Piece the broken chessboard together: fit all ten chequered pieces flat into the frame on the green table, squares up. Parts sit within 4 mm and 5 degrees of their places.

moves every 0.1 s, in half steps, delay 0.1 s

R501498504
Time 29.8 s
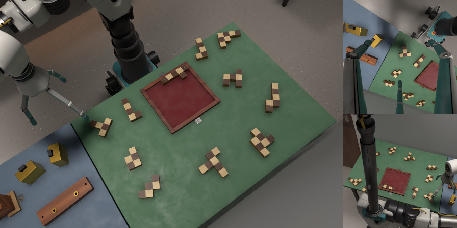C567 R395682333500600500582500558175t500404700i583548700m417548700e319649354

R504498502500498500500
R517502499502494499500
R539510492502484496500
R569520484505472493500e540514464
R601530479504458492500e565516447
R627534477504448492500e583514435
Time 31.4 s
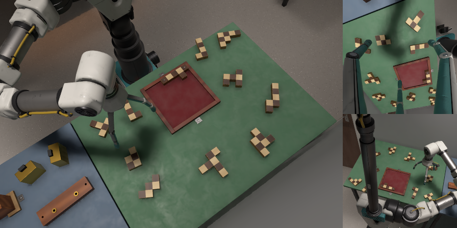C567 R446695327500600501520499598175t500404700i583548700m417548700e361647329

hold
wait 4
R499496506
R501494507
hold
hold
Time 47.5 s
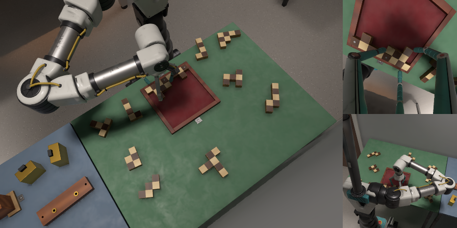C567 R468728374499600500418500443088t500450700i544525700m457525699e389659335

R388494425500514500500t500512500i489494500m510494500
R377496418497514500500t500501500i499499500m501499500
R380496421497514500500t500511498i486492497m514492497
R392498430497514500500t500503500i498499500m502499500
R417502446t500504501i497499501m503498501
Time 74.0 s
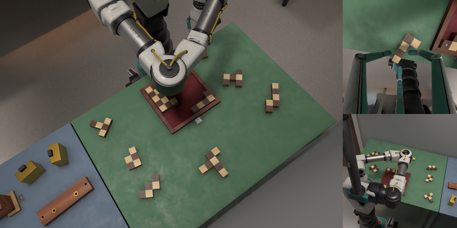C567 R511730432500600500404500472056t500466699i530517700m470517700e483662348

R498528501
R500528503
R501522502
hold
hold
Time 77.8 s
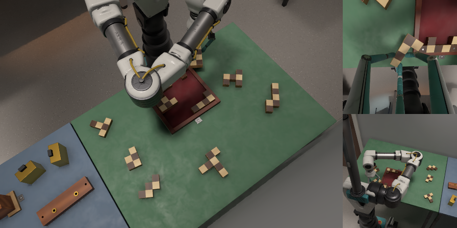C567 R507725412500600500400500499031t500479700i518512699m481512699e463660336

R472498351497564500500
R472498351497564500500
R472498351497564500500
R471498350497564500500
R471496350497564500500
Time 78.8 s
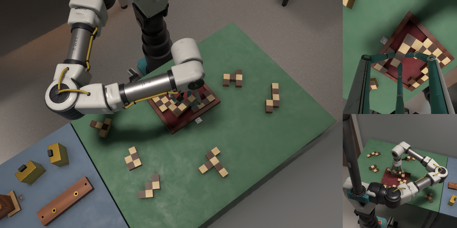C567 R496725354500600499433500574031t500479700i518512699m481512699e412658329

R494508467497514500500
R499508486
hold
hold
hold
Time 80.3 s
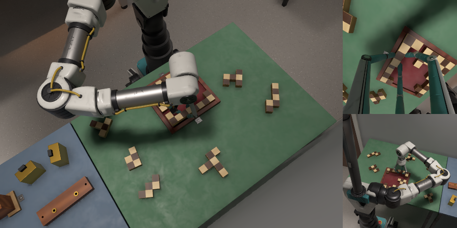C567 R494727346500600498443502582031t500479700i518512699m481512699e408657329

R500512503
R500516503
R500518503
R501518502
R501516502
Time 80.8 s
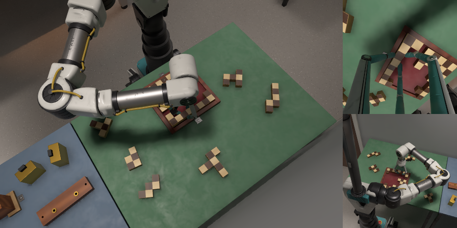C567 R494731346500600498443501582031t500479700i518512699m481512699e408658329

R501512502
R500508503
R500504503500500500500
hold
hold
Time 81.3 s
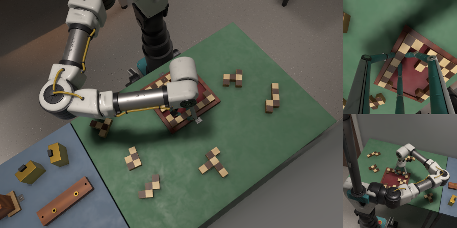C567 R494733346500600498443501582031t500479700i518512699m481512699e408660330

hold
Rt500501500i501500500m500499500
R501500504t500500501i500500501m500500501
R502498503t500499500i501500500m499500500
R501496502t500499500i501500500m499500500
R501492502t500498499i502500499m498500499
R500486503t500497500i503501500m497501500
R500474503t500491500i508503500m492503500
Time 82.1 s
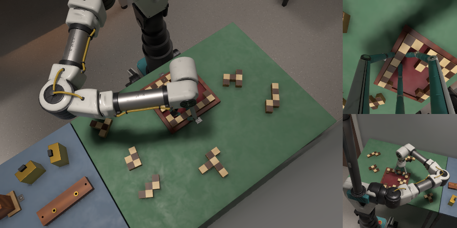C567 R494733346500600498443501582036t500476700i520514700m479513700e408660330

R501466504500498500500t500487500i512506500m488506500
R509464508500484500500t500485500i514507500m486508500
R517466515501466502500t500485500i515508500m485508500
R530476525501438502500t500484500i515508500m485508500
R540486535501414502500t500487500i512506500m489506500
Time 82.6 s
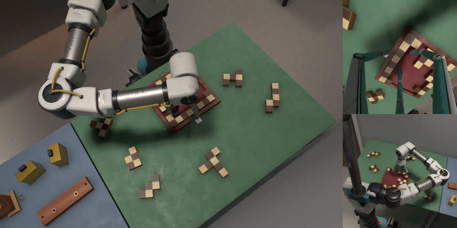C567 R495728347500600499437501578074t500457700i537522700m462522700e409658329

R549494543501394502500
R555496548498380501500e561494493
R558498551498374501500
R560498550500370500500
R558498551501368502500
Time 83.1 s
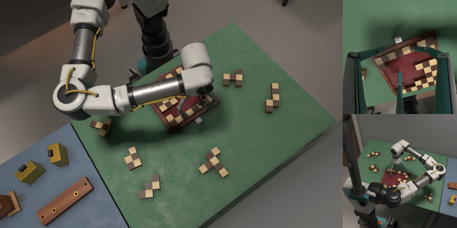C567 R504726354500600499402500521099t500444700i549528700m451528700e420657328

R560498550501368502500
R558498551500368500500
R560498550500368500500
R560498550500368500500
R561496551500368500500
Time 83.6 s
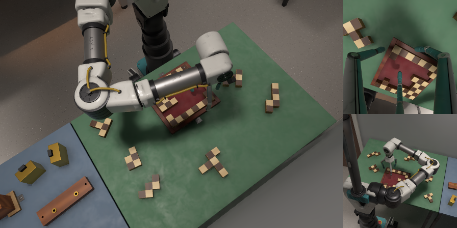C567 R516727364500600500422499437099t500444700i549528700m451528700e435657328

R561496551500368500500e571492513
R561496551500368500500e570490514
R560498550500368500500
R558498551500368500500
R558498551500368500500
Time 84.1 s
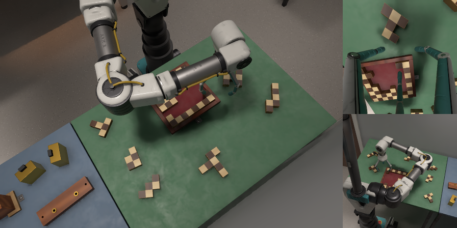C567 R528726373500600500500500400099t500444700i549528700m451528700e450655331

R558498551500368500500
R560498550500368500500
R560498550500370500500
R554498546500380500500
R548498541500394500500
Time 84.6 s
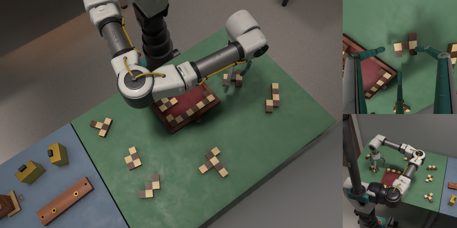C567 R539726382500600500578500437099t500444700i549528700m451528700e464654336

R536504533500418500500
R526508523500444500500
R514510514502468499500
R506508508
R501506504
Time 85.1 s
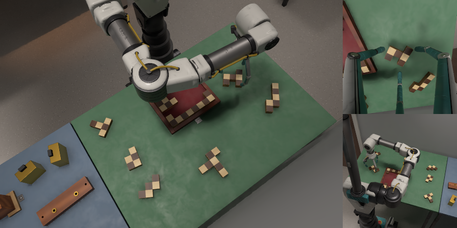C567 R546727388500600500599500486099t500444700i549528700m451528700e472655340

R500502503
hold
hold
hold
R498508501498500501500
R497520500497498500500
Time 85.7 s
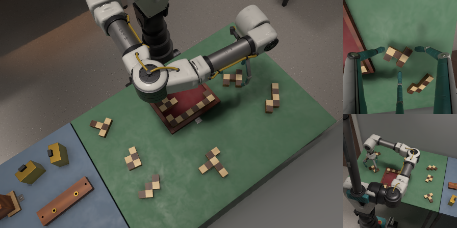C567 R546728388500600501599500489099t500444700i549528700m451528700e472655339

R497530500
R498534501
R498530501
R500522503
R501512502
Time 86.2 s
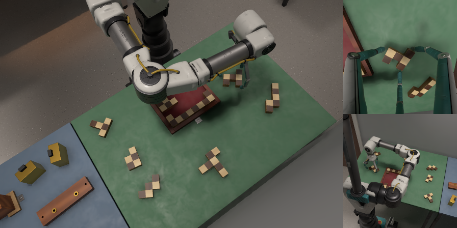C567 R546734388500600500599500490099t500444700i549528700m451528700e471658339

hold
hold
R500500503
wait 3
Rt500507500i490495500m510494500
hold
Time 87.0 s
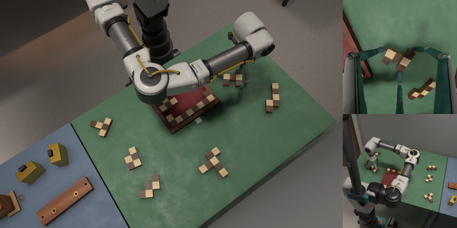C567 R546735388500600500599500490099t500444700i549528700m451528700e471659340

Ri492496500m508496500
Rt500502499i491496499m509497499
Rt500504499i487494499m513495499
Rt500505498i483492498m517494498
Rt500506499i479491498m521493498
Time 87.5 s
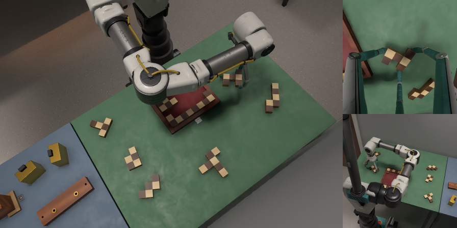C567 R546735388500600500599500490086t500450699i543524700m457524700e471659340

Rt500507499i476491497m524492497
Rt500508500i475492496m525492496
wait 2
R501484502
R501470502
R501448502
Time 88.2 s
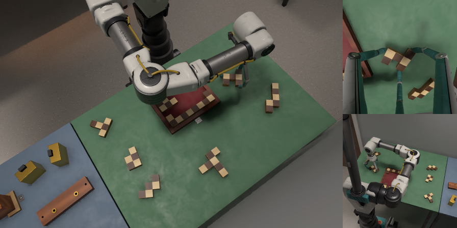C567 R546735388500600500599500489085t500450699i543523700m458523700e471659339

R500438503
R500448503
R500466503
hold
hold
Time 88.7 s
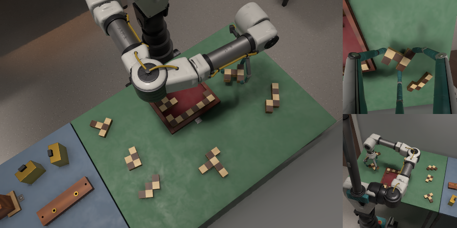C567 R546726388501600500599499490085t500450699i543523700m458523700e471654339

hold
hold
R483496495498508501500
R463496486498516501500
R432496472500530500500
R406496462500540500500
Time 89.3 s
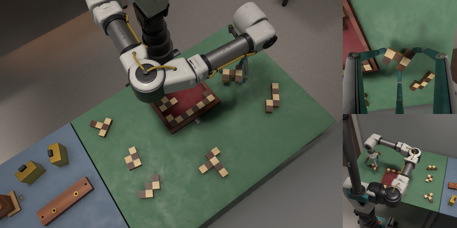C567 R543725386500600499599500485085t500450699i543523700m458523700e470653338

R383496452500550500500
R371498446500554500500
R363498442498558501500
R360498442498560501500
R360498442498560501500
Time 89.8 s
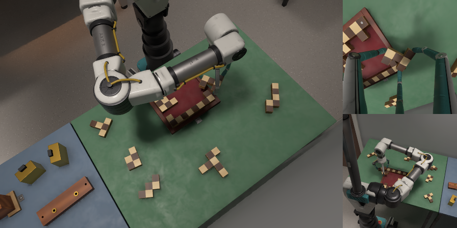C567 R520725376501600499588499453085t500450699i543523700m458523700e447654330

R363498442500560500500e335494490
R372496448500554500500
R387498454500548500500
R416502467498536501500
R441506477498526501500
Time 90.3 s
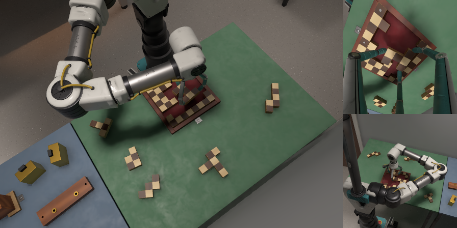C567 R494725365501600498565498424085t500450699i543523700m458523700e417653328

R469508489
R486508495
hold
hold
hold
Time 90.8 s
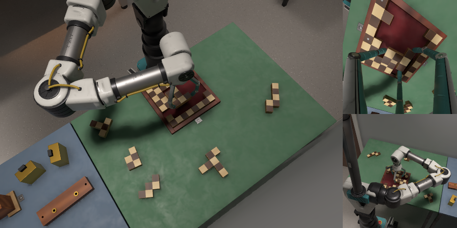C567 R489727363500600498558498418085t500450699i543523700m458523700e408653329

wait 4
R502500503500502500500
R502502503
R502504503
R502508503
R500510503
R500512503
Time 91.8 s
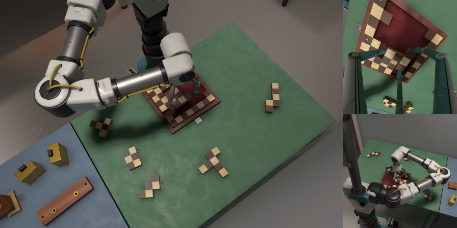C567 R489728363500600498557498418085t500450699i543523700m458523700e408654329

R500516503
R500518503
R501518502
R501516502500502500500
R500512503
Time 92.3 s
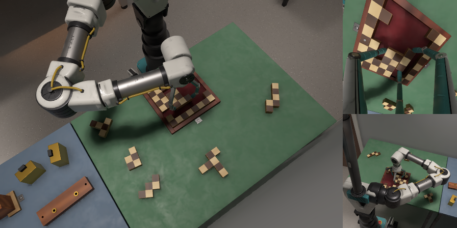C567 R489731363500600498557498418085t500450699i543523700m458523700e408656329

R500508503
hold
hold
hold
hold
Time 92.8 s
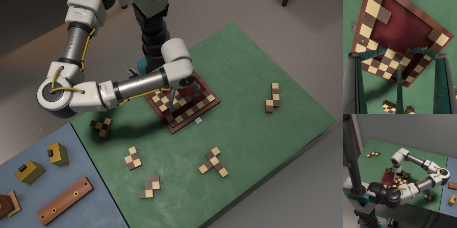C567 R489733363500600498556498417086t500450699i543523700m458523700e408657329

R500500503t500501500i498500500m502499500
Rt500501500i500500501m500500501
Rt500499500i501500500m499500500
R501496502t500498500i501500500m500501500
R501492502t500497500i501501500m499501500
R501484502t500497500i501502500m498502500
R500474503i501502500
R498466501i502501500m498501500
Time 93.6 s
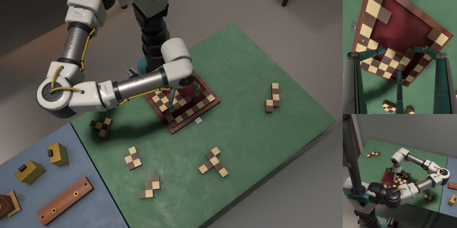C567 R489732363500600498556498417092t500446699i546525700m455525700e407657329

R489464489500502500500i501501499
R477468470500504500500m499501499
R457476445500508500500
R439486423500510500500
R423492405500512500500e384486537
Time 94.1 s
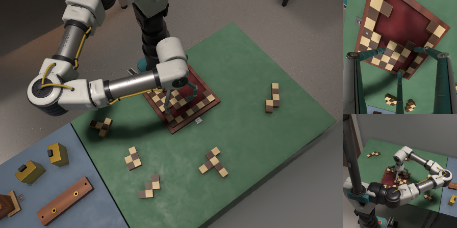C567 R485727357500600498554498416095t500446699i547526699m453527699e402654330

R413496393500512500500
R408496386500512500500
R407498385500514500500
R407498385500514500500
R407498385501514502500
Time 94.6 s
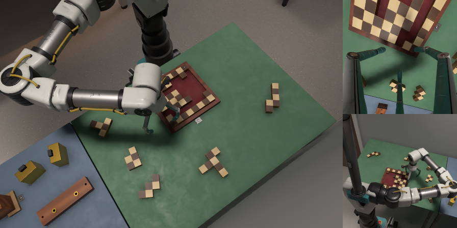C567 R468726336501600499547499412095t500446699i547526699m453527699e381652338

R406498383501514502500
R409496384500514500500
R415496391498512501500
R424496407498510501500
R443502430498508501500
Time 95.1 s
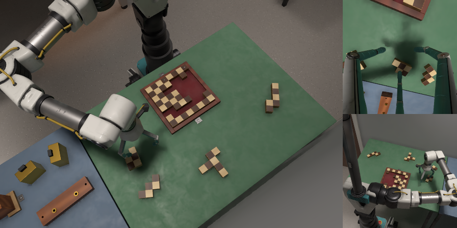C567 R450726313501600500539500408095t500446699i547526699m453527699e368651346

R460506452498506501500
R479508476
R491508489
hold
hold
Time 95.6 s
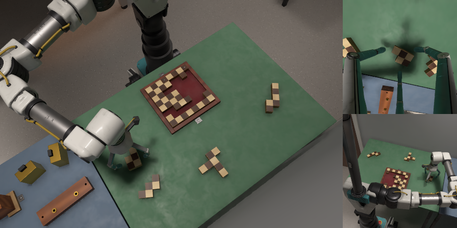C567 R443728305500600500536500407095t500446699i547526699m453527699e365652348

hold
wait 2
R501508502
R502518499
R502528499
R501532502e503500498
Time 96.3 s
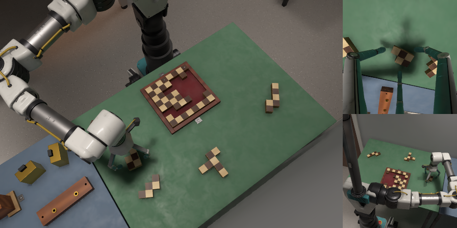C567 R444730305500600500536500407095t500446699i547526699m453527699e366652348

R501528502
R500520503
R501510502
hold
hold
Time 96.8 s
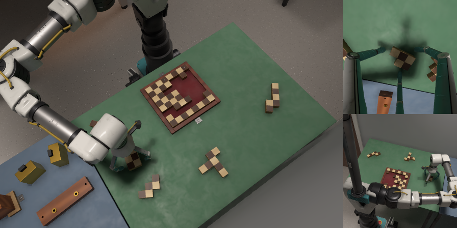C567 R444735304500600500536500407095t500446699i547526699m453527699e366652348

hold
Rt500512500i488494500m510494500
Rt500516500i482490500m518490500
Ri483491500
Ri487493500
Ri491495500m504498500
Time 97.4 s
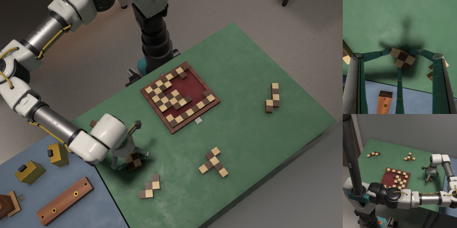C567 R444735304500600500536500407061t500461699i531518699m468518699e366652348

Rt500502501i486492499m507497500
Rt500504501i483491498m510497500
Rt500505501i481492497m514496499
Rt500506500i479492495m517496498
R500500503t500507499i477493494m521495496
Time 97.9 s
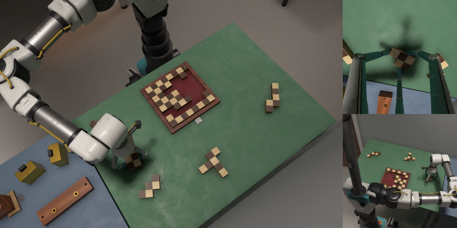C567 R444735304500600500536500407057t500462700i526514701m468518701e366652348

Rt500508498i477495494m523496495
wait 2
R501486502
R501470502t500499500i494499497m506497498
R501448502i492498496m508495497
R501436504t500498499i490498496m510494496
R501446504t500500499i486497496m514494496
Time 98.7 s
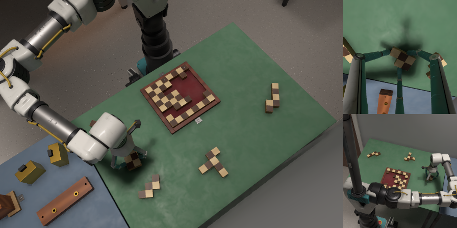C567 R444732304500600500536500407059t500461700i527514700m467517700e366651348

R501466504t500502499i483497496m517495496
Rt500504500i480496496m521497497
hold
hold
hold
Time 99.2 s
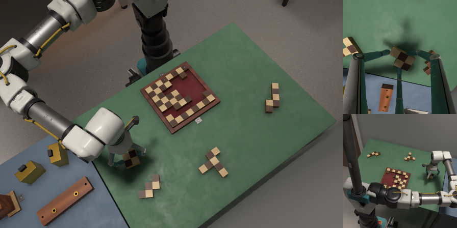C567 R444726305500600500536500407058t500461699i527514699m468517699e366650348

R511496514500516500500
R523494530500534500500
R545494554500562500500
R561494574500586500500
R574496592502606499500
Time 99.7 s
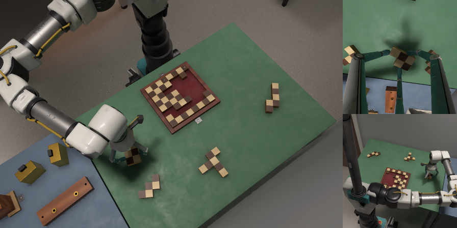C567 R446725308500600500522500402058t500461699i527514700m468517699e367650347

R582498601502620499500
R587498605502628499500e545502470
R590498608502632499500e558500464
R591496609502634499500
R589496610502634499500
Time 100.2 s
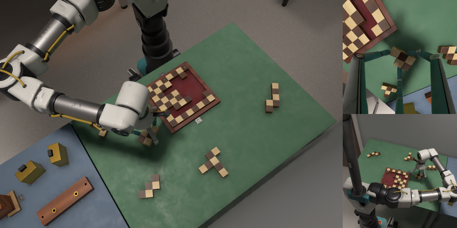C567 R462725326500600500447500415057t500461699i527514700m468517699e375651342

R589496610502634499500
R588498609502632499500
R590498608502632499500
R590498608502632499500e611508466
R591498609503634500500e621506469
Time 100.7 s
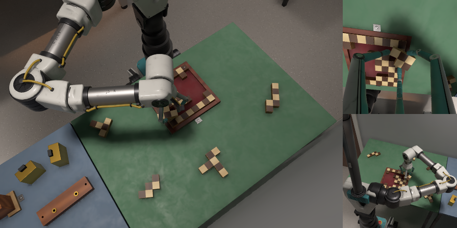C567 R480725347500600500401500488057t500461699i527514700m468517699e392653333

R588498609503632500500
R582498601503622500500
R572498588502608499500
R554502569500582500500
R537506547500558500500
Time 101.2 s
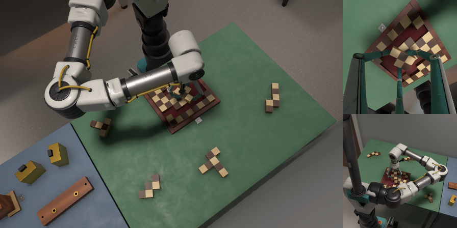C567 R497725366501600501425500566057t500461699i527514700m468517699e417654328

R519510528500534500500
R508508514
R503506508
hold
Rt500502500i493498500m505500500
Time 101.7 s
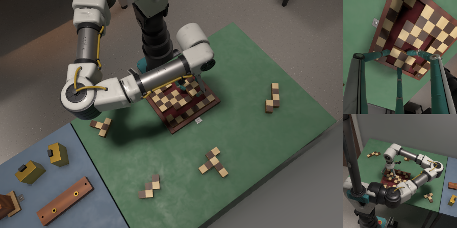C567 R501727372501600500445500583057t500461699i527514700m468517699e425656328

R501498502i490498500m508499500
Rt500503501i486497499m511499500
Ri482495497m515497498
Rt500503500i479494494m519496496
Rm521495495
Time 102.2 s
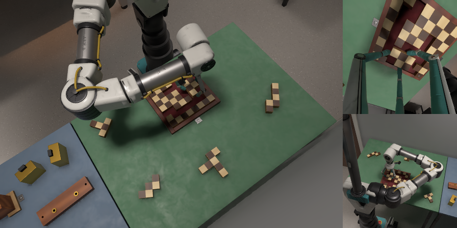C567 R502727372501600501445500583058t500462700i526515701m467518701e425656328

hold
hold
R500498500501502502500t500500498i494499497m506498498
R500500497502506503500t500501498i492498496m509497497
Ri488497495m513496496
R500502500t500502499i485496495m516495496
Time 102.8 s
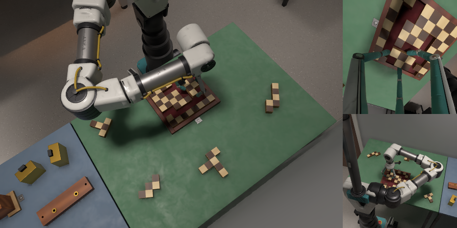C567 R502727372500600501446499584058t500461699i527514699m467518700e425656328

R500506503t500503500i481496496m519495496
R501510504t500504502i480497498m522494497
R500514503
R500518503
R500518503
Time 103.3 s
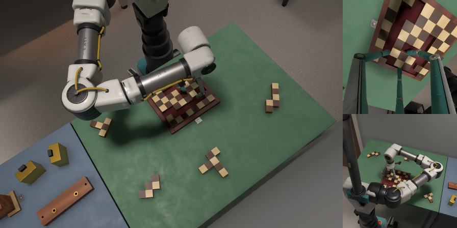C567 R502729372499600502447498585057t500462700i527514700m468517700e425657328

R498518501
R498512501
R498508501
hold
hold
